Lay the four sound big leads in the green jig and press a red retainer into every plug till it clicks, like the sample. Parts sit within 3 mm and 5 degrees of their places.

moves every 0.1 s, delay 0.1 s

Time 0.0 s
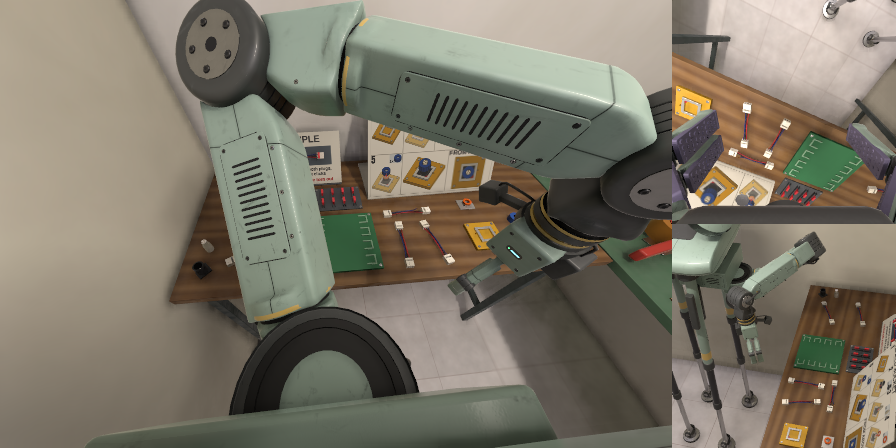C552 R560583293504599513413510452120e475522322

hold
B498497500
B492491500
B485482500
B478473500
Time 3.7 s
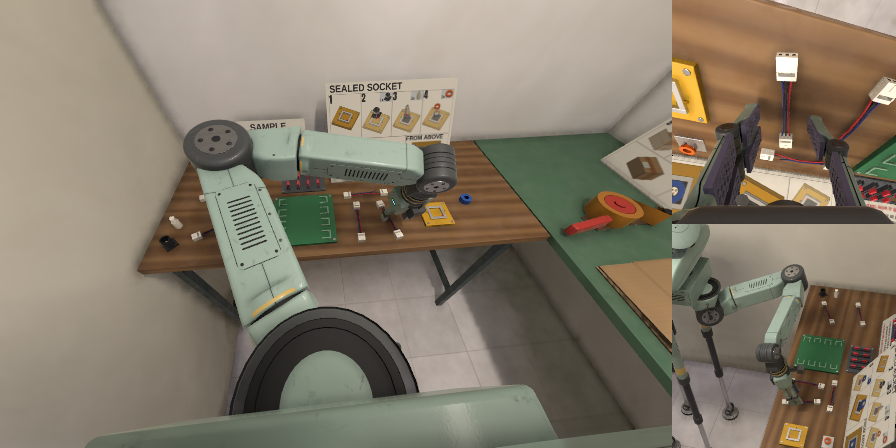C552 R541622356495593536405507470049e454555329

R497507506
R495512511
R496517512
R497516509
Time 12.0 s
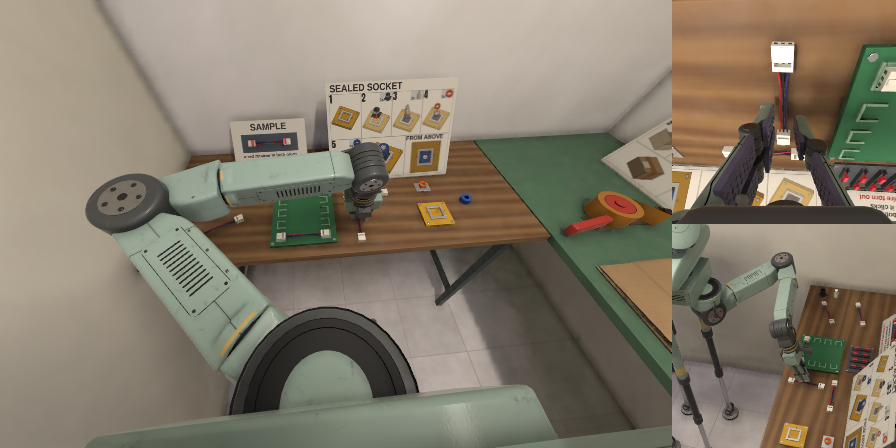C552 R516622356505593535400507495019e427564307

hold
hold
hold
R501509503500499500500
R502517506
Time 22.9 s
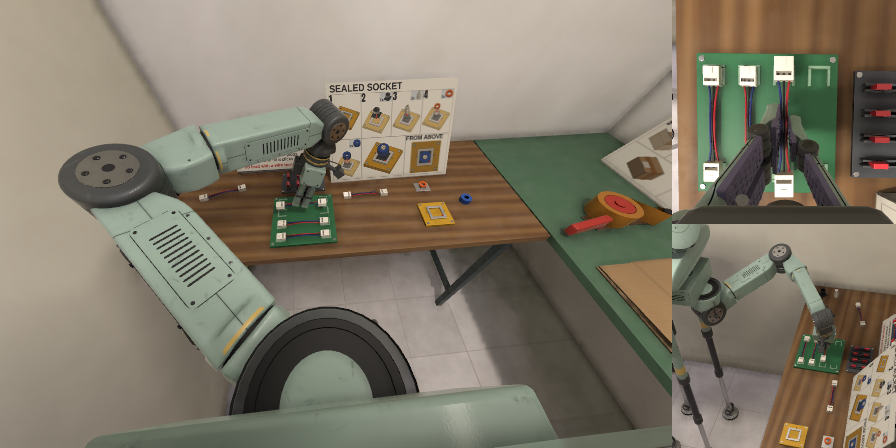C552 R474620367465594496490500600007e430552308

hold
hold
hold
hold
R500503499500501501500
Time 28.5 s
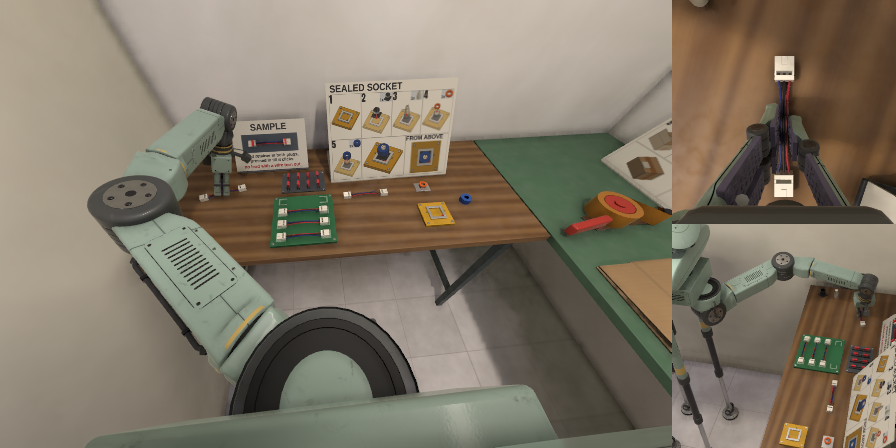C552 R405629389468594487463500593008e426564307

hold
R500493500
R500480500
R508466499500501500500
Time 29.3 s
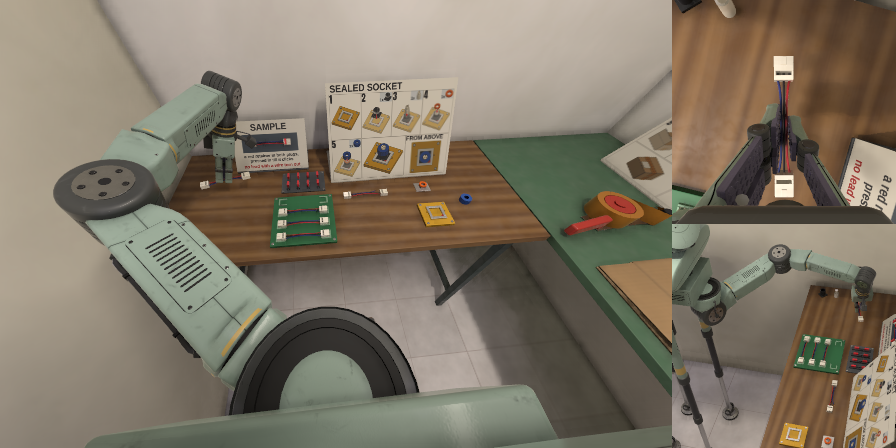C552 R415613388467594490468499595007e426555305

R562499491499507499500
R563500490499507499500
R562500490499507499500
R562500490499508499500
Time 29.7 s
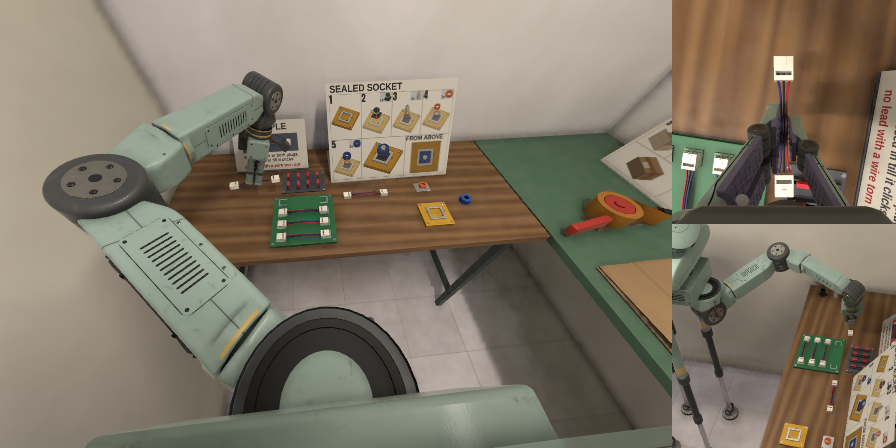C552 R440612383466594493478499597007e426553304

R564500490500508499500
R561505491500507500500
R554513492499506500500
R541522494499504500500
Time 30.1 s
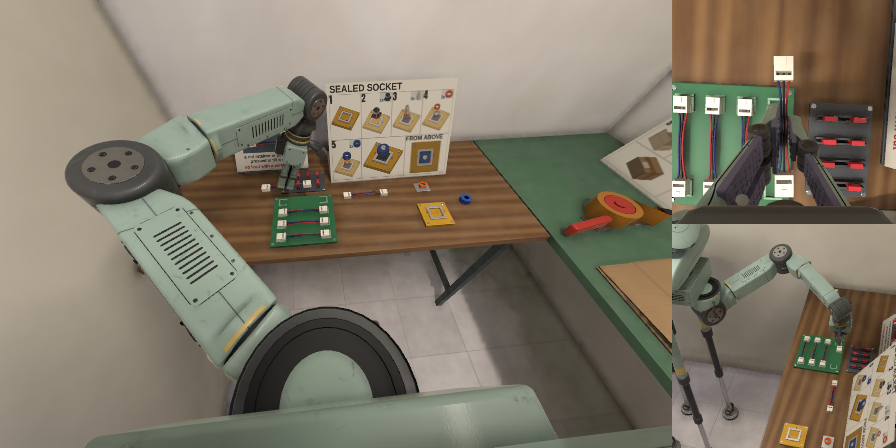C552 R462612380465594496487499599007e431551309

R521527497
R507523499
R501512500500500499500
hold
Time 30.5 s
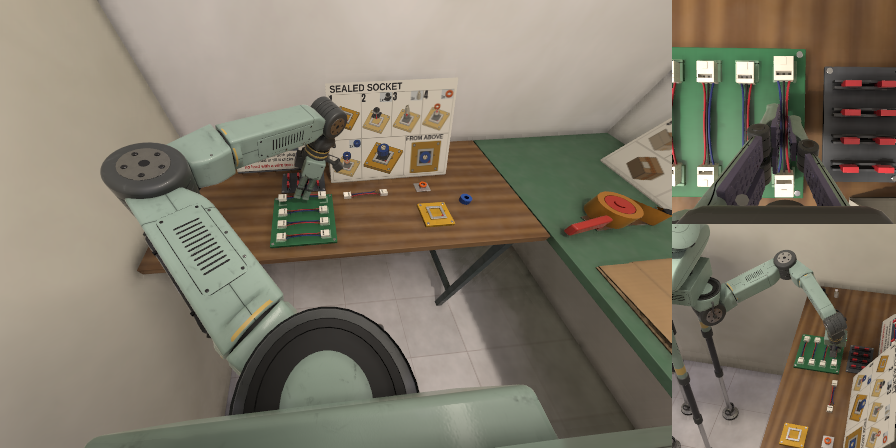C552 R473622378465594496490500600007e434555314

hold
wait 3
R499500500
hold
hold
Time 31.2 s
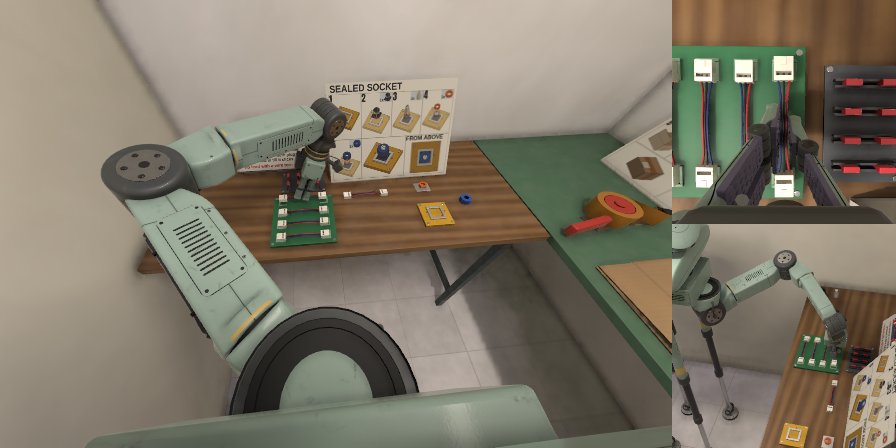C552 R473623378466594497490500600007e434556314

hold
R499504500500501501500
R499507500500502502500
R499509500
R500506500
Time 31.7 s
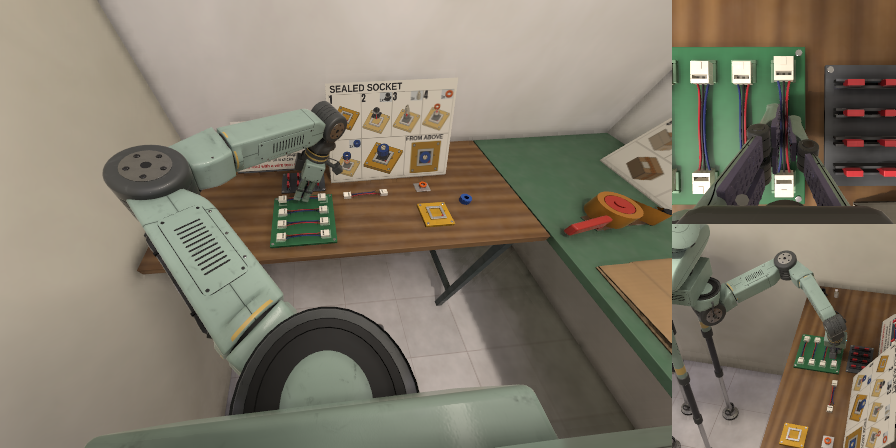C552 R473624378464593497492500600007e434556314

R501504500
R502502500
R502502500500500499500
R501502500500500498500
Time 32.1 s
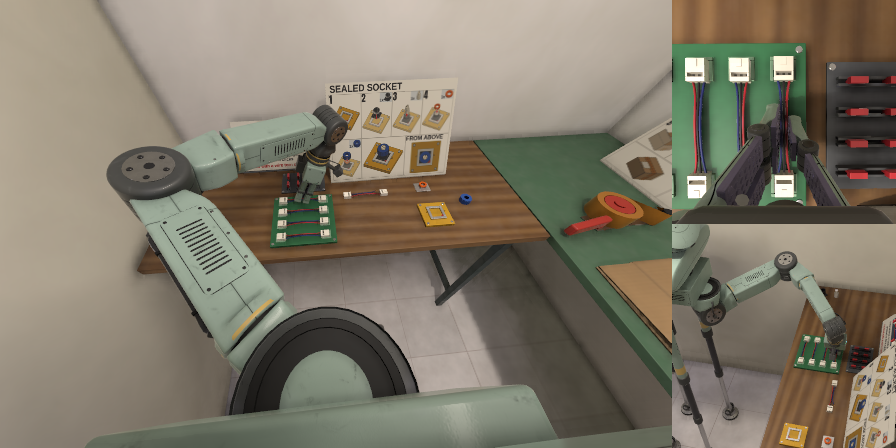C552 R473626378464593497492500600007e434557314

hold
R499500500
hold
hold
R499500500500500500514
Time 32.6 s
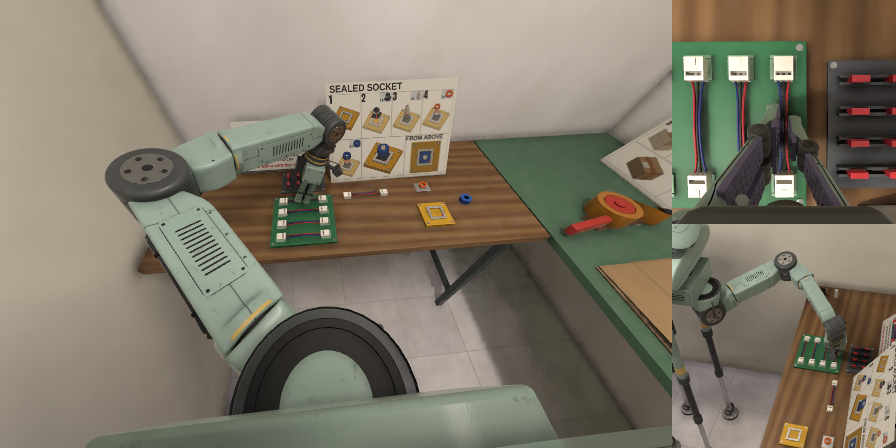C552 R473626378466594497492500600007e434557314

R499500500500500500509
hold
R500501500
R500494501500501500500
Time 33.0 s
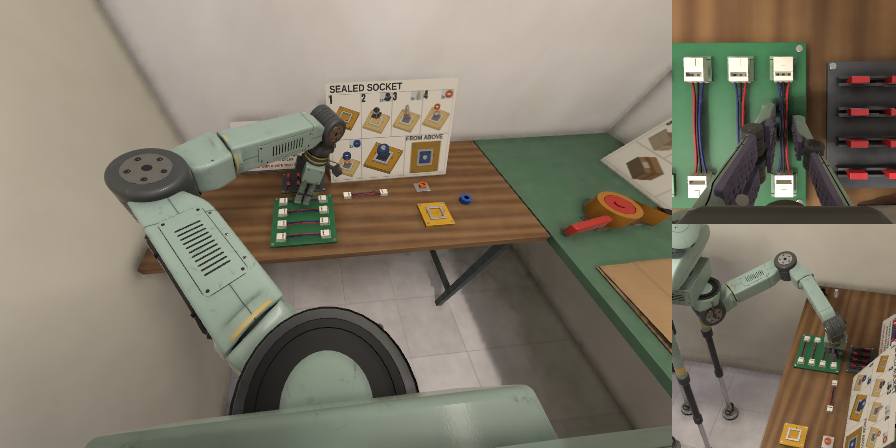C552 R473626378466594497492500600016e434557314

R499482502499503499500
R497475504497509497500e498494496
R495478506494518495500
R493486508492525494500
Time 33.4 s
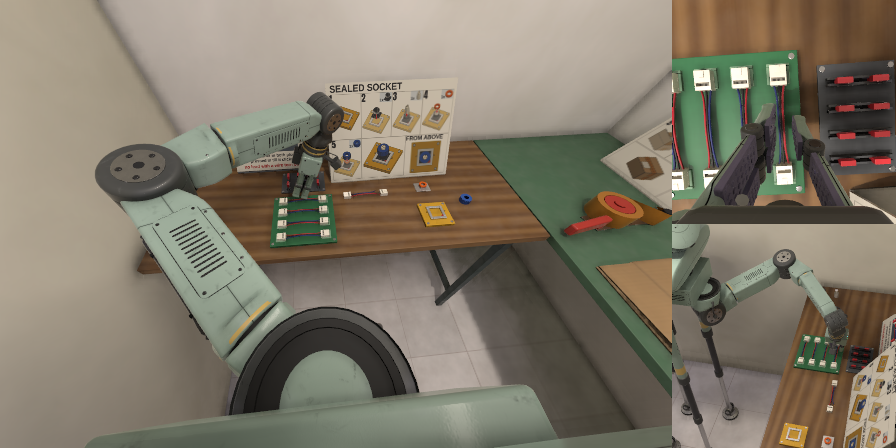C552 R472619379468595497501503600016e433555313

R492490510492529493500
R491493511493529492500
R490495511494529492500
R490496511494529493500
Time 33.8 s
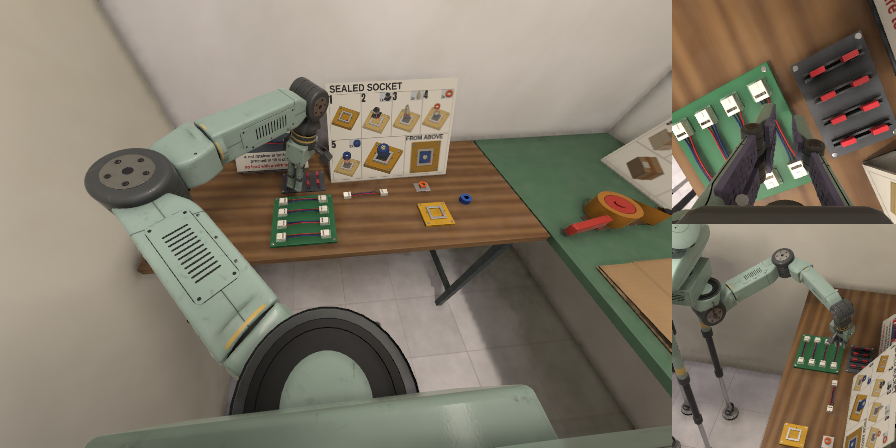C552 R469615383477597498541511591016e431556311

R490497512495529493500
R490498513496530493500
R490500513496530493500
R490500513497530494500
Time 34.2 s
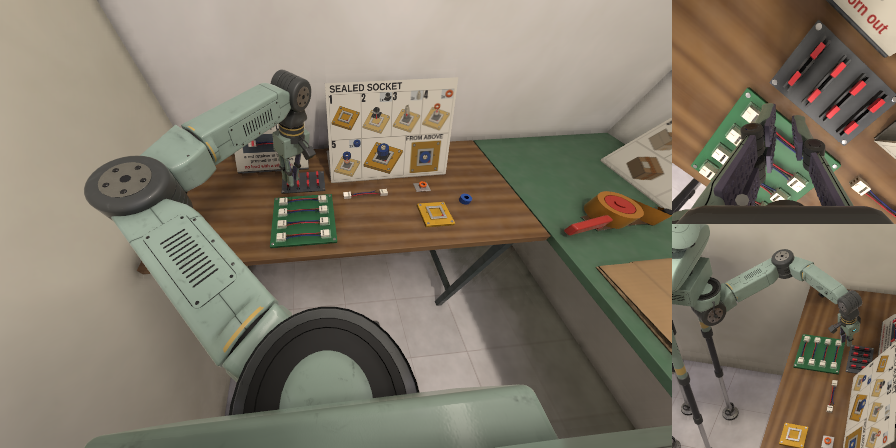C552 R465614388487599499575511565016e430558310

R490501512498529494500
R490502512499530493500
R490504512499530493500
R491508512500525495500
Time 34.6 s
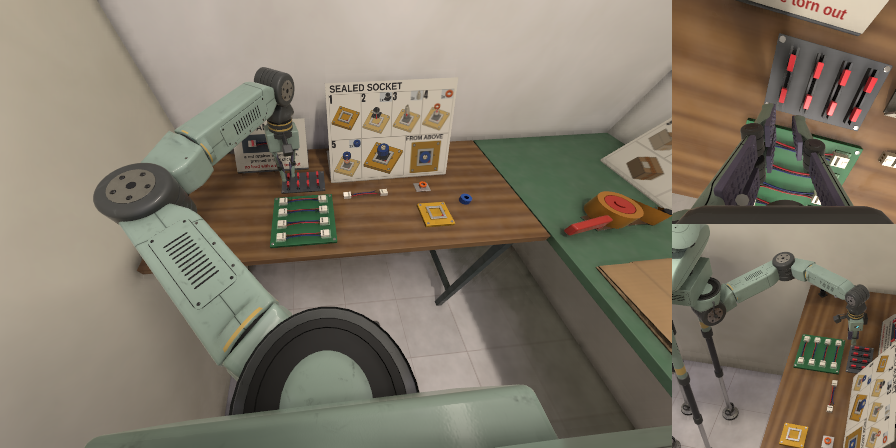C552 R461615393496600499596504528016e430561310

R492515511501515497500
R494516508501507499500
R497509503500502500500
R500502501500501500500
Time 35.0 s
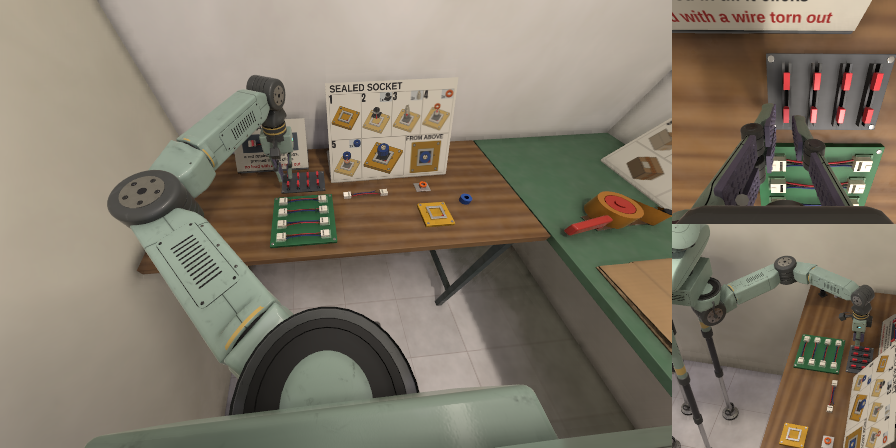C552 R458619397500600500600500509016e430566311

R500500500
hold
R500503499
R502509498
R503514498500499500500
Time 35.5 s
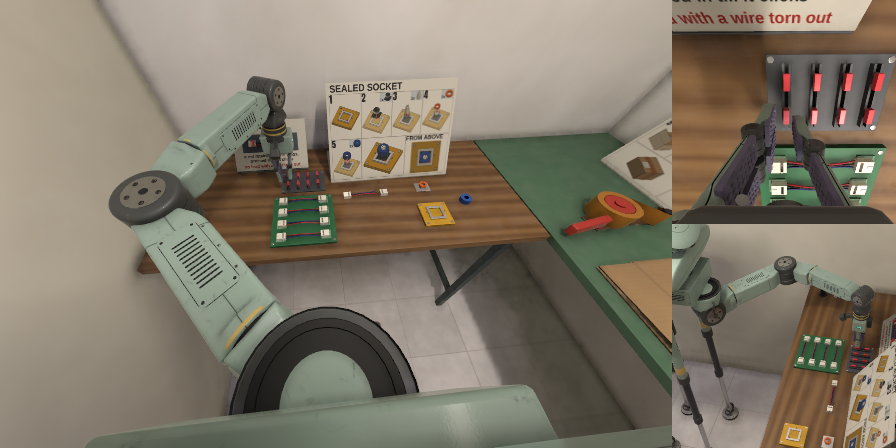C552 R458620397500600500600500508016e430566312

R502514499
R501510500
R500506500
R500503500
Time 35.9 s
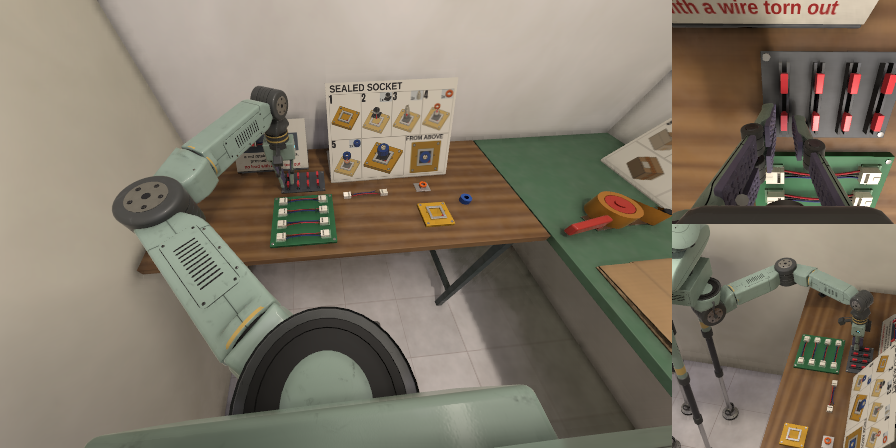C552 R459625397500600500600500509016e430569311

hold
hold
R500500500500500500483
hold
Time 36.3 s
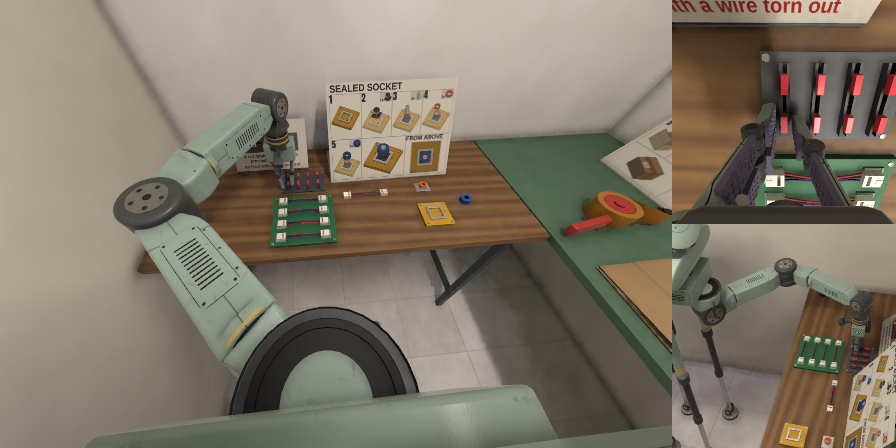C552 R458626397500600500600500509016e429569311

hold
hold
hold
hold
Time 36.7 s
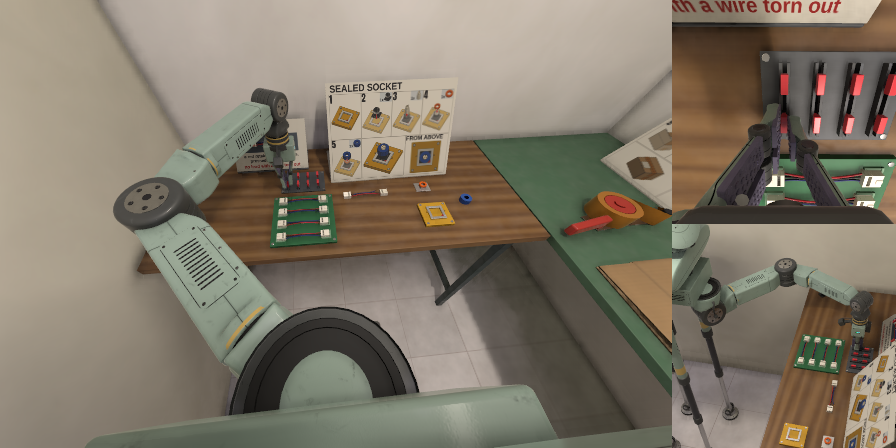C552 R458626397500600500600500509006e429569311

R500498500
R500488500
R501477496
R502475479
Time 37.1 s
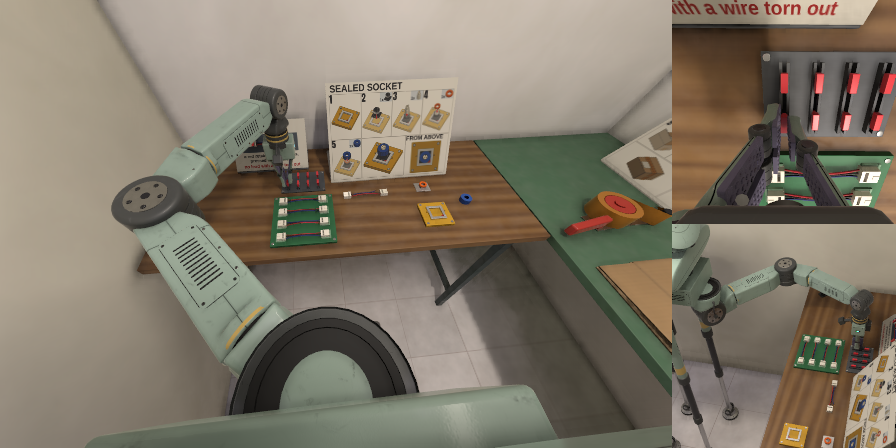C552 R459623397500600500600500509006e430568311

R502480461
R502490447
R503496441e472502456
R504500439
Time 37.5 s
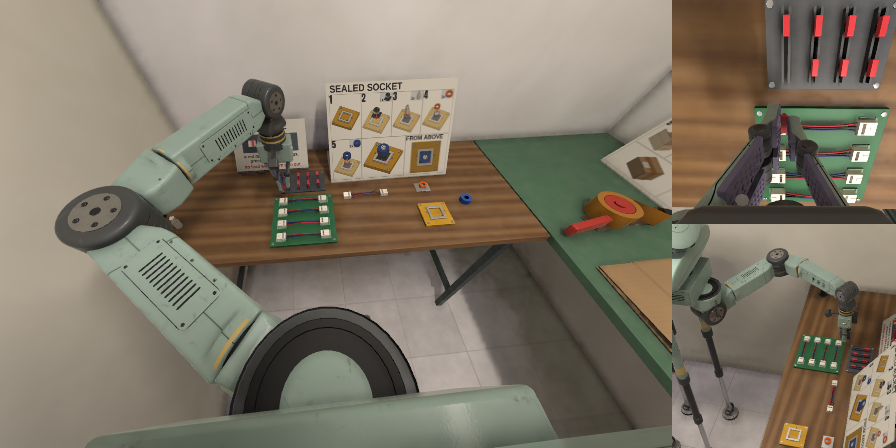C552 R459616383499600501600500509006e422564301

R504501438
R504501440
R504503444
R503508456
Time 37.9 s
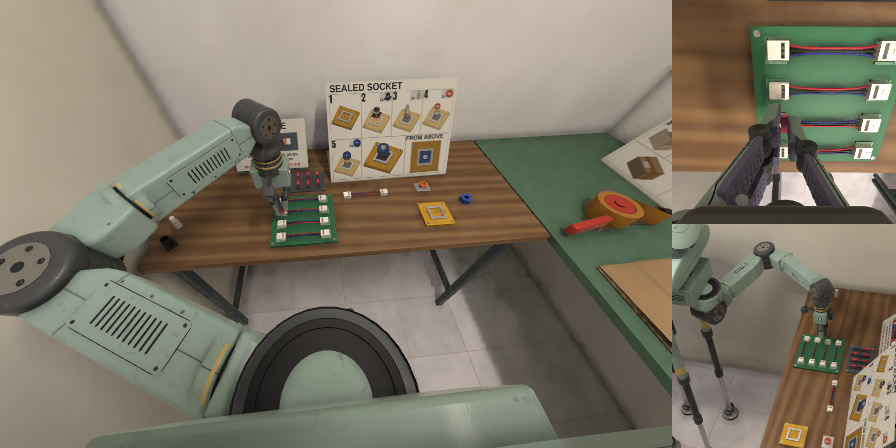C552 R461616356499600501600500509006e413565282

R502512470
R502510485
R501504495
hold
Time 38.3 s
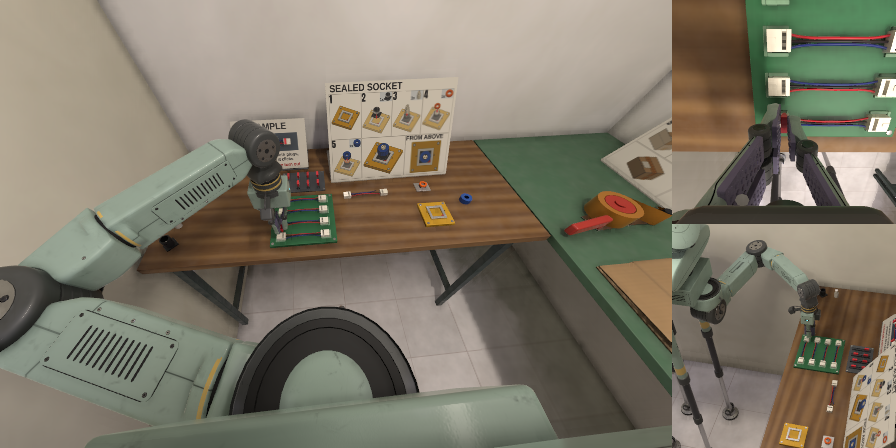C552 R462620345500600500600500509006e409567272

hold
R500502495
R500504491
R500505492
R500505497
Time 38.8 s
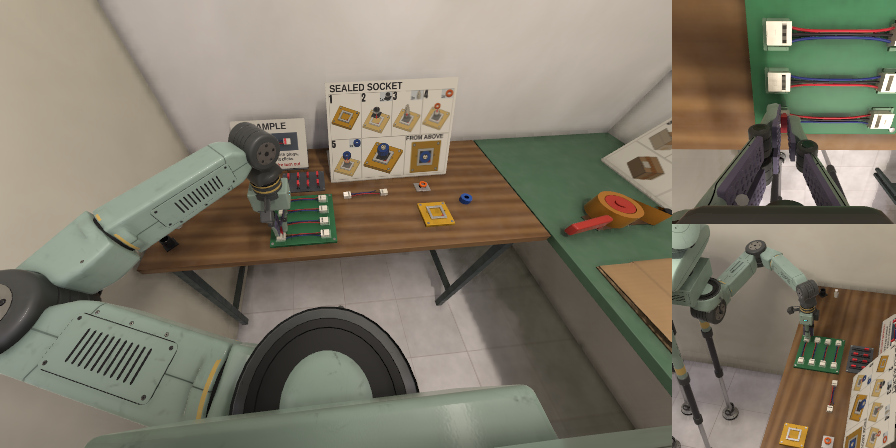C552 R462621343500600500600500509006e409567270

R500506499
R500507500
R500507500
R500507500
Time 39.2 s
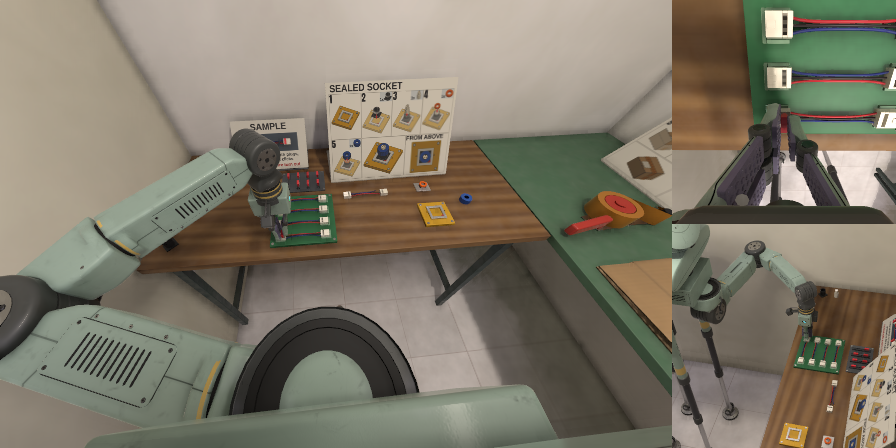C552 R462623342500600500600500509006e409568270

R500503500
R500500500
hold
hold
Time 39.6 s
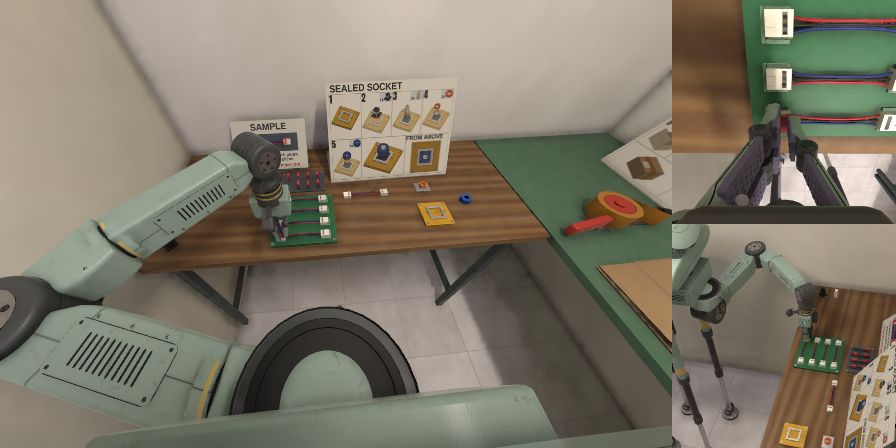C552 R462624343500600500600500509006e409569270

R500500500500500500514
R500500500500500500511
hold
hold
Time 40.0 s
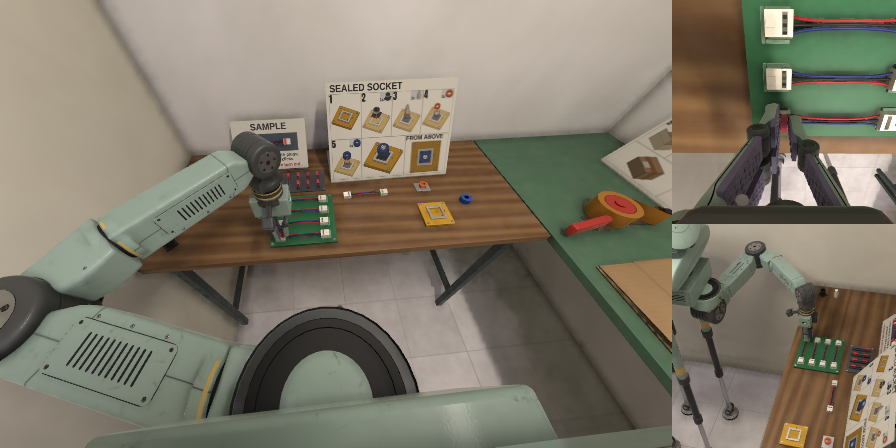C552 R462624342500600500600500509011e409569270

hold
hold
R500494502
R502482506
R507479519
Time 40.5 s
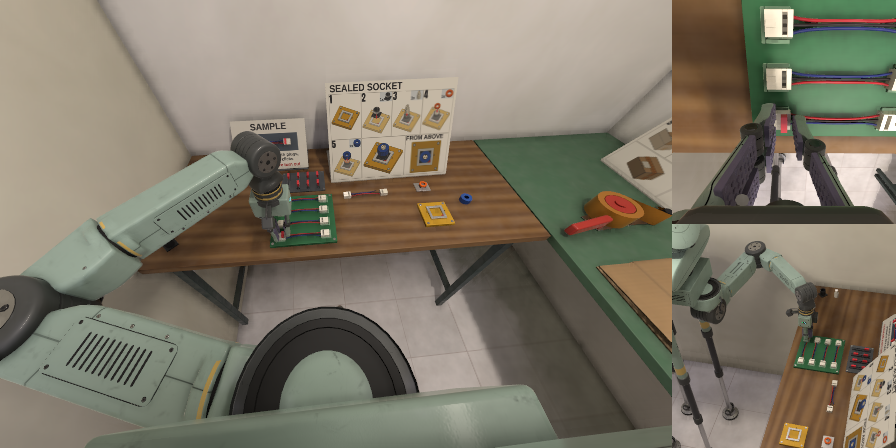C552 R462623343500600500600500509017e409568270

R515486537
R520495551
R522499557
R522500557
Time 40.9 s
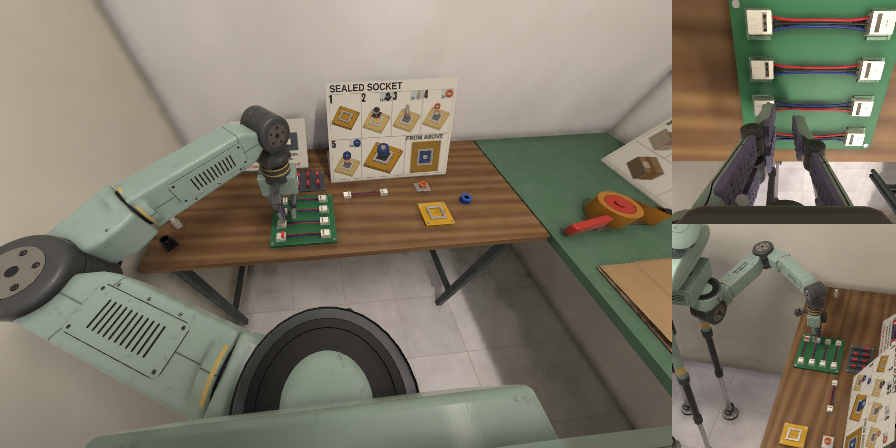C552 R467617356500600499600500509017e413564284

R523500559
R523501559
R522501559
R520505553
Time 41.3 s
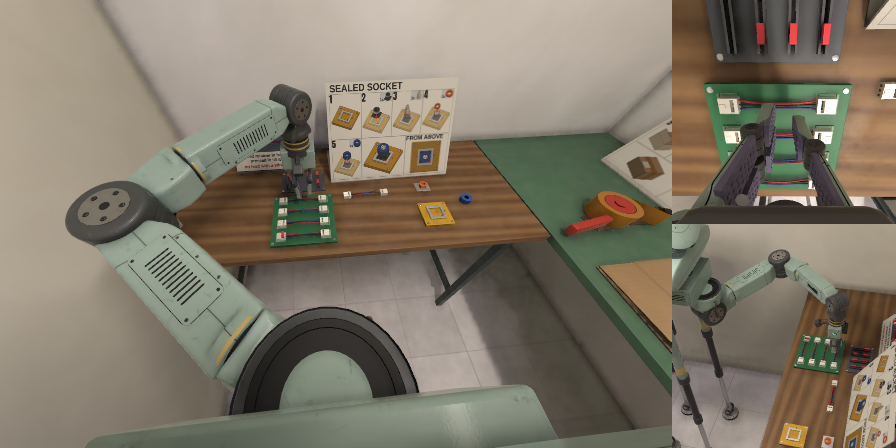C552 R476617379500600499600500509017e426564306

R518513547
R513520533
R505522516
R500518504
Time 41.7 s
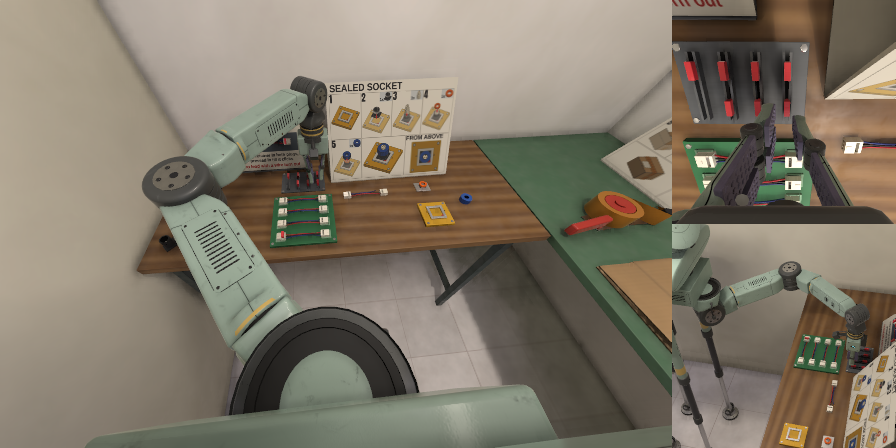C552 R484621398500600499600500509017e439566320

R499510500
R500502500
hold
hold
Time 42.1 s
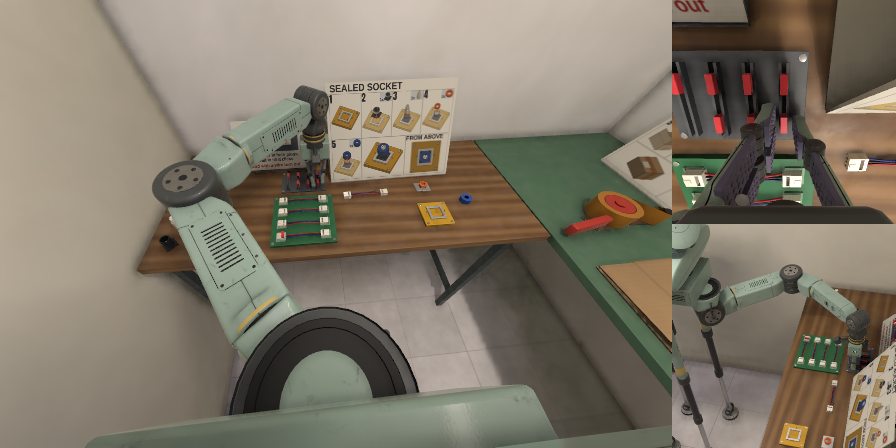C552 R484626399500600500600500509017e439568321

R500500500500500500483
hold
hold
hold
hold
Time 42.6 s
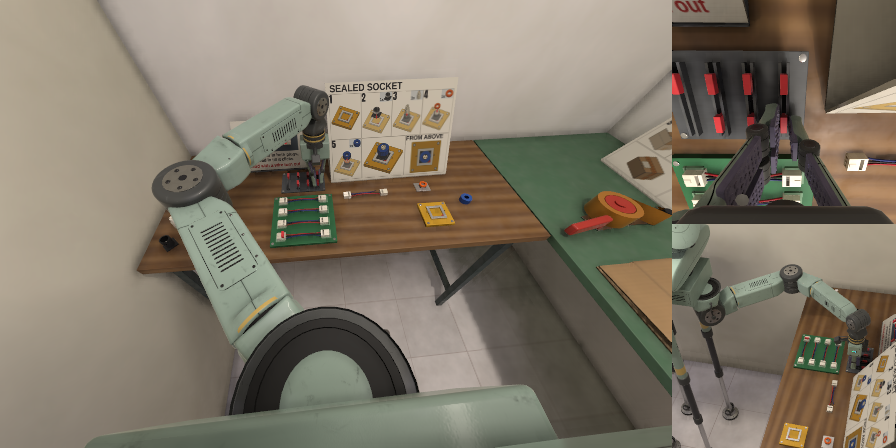C552 R484626399500600500600500509006e439568321

hold
R500494500
R500482499
R501475488
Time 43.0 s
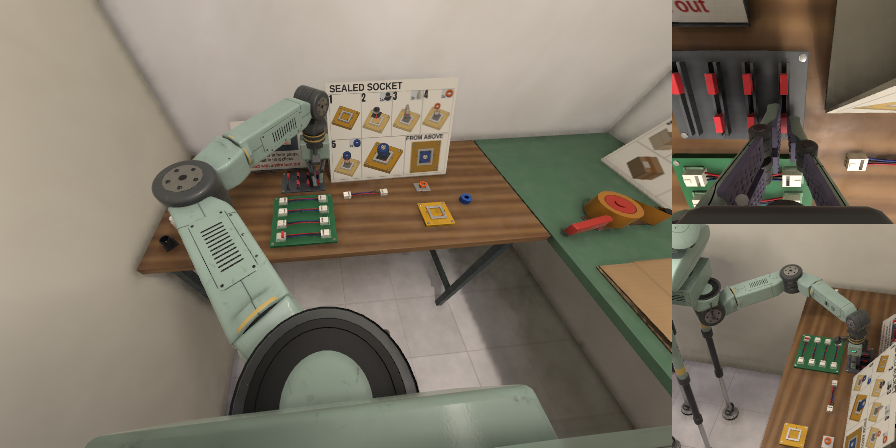C552 R484626399500600500600500509006e439568321

R504476470
R505485454
R507493444e472500471
R507499440e473503470
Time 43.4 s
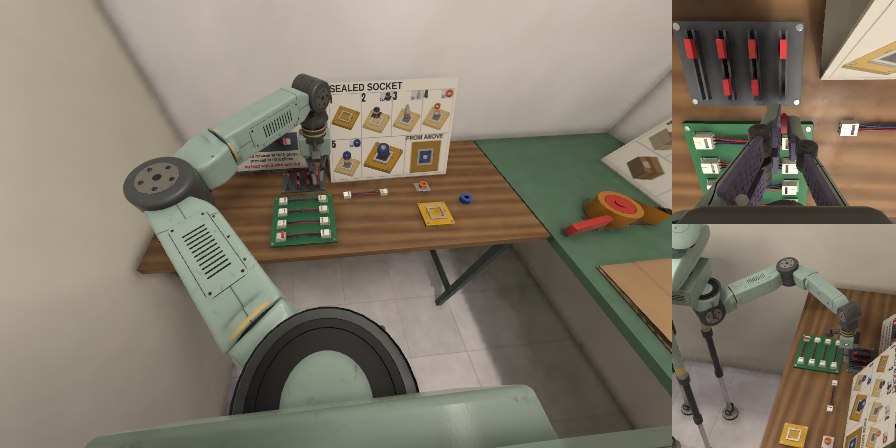C552 R485616389500600501600500509006e433563315

R508501438
R507501440
R508502441
R507506450
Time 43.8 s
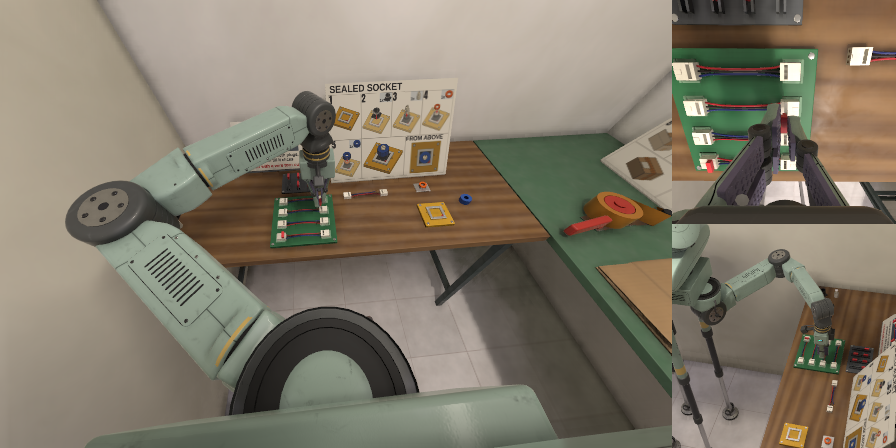C552 R488617364500600501600500509006e423563302

R505511463
R503512478
R501507491
hold
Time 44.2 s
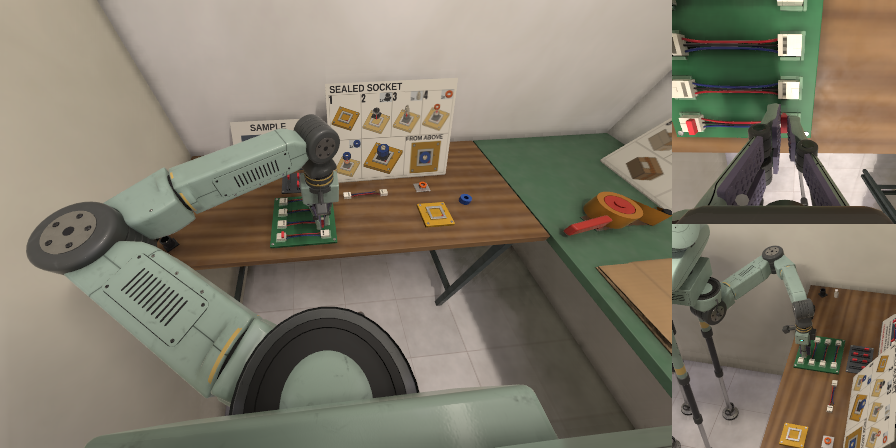C552 R490620348500600500600500509006e418565294

hold
hold
R500502496
R500504492
R500504493
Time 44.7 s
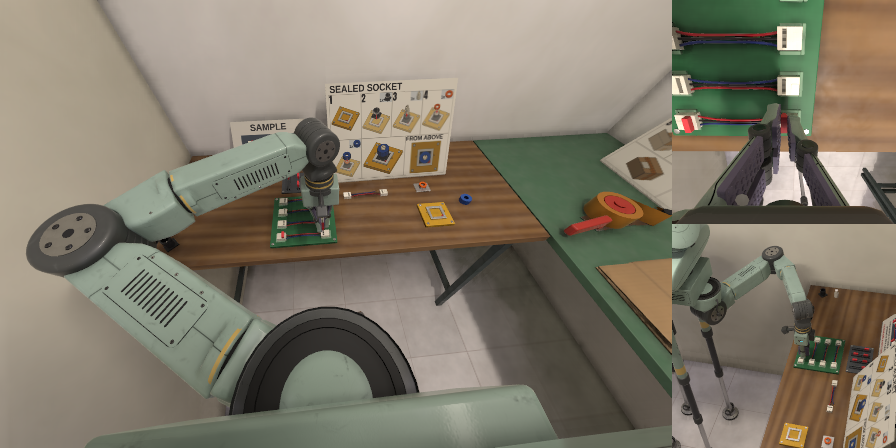C552 R490621347500600500600500509006e417565293

R500504496
R501505499
R501507500
R500508500
